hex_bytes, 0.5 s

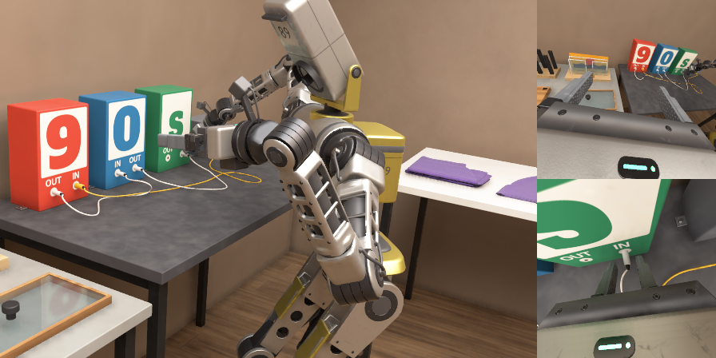R -228 511 2029, -57 77 30, 47 0 88, 33. L -107 227 982, -74 16 66, 67 2 74, 110. Base. Camera 580, 2 28 96, 100 -9 0

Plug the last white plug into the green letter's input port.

7047FD2D58066A98106D2800800800800800800000800800800
